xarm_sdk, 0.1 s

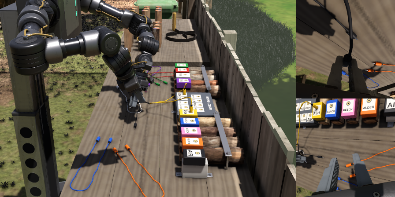R 477 -401 1144, 33 41 -85, 33 -89 -31, 27. L 411 -80 957, -22 -41 -89, 60 -77 21, 13. Base. Camera 589 -1634 1701, -6 91 -42, 100 7 0
right.set_servo_cartesian([476.6, -401.3, 1143.7, -160.0, -25.7, 11.0])
right.set_gripper_position(207)
left.set_servo_cartesian([410.9, -80.1, 957.2, 166.9, 24.2, 32.5])
left.set_gripper_position(97)
base.move(0.0, 0.0, 0.0)

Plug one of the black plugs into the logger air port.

right.set_servo_cartesian([476.6, -401.7, 1143.5, -160.0, -25.7, 11.0])
left.set_servo_cartesian([419.4, -74.8, 985.4, 160.2, 11.7, 25.8])
left.set_gripper_position(0)
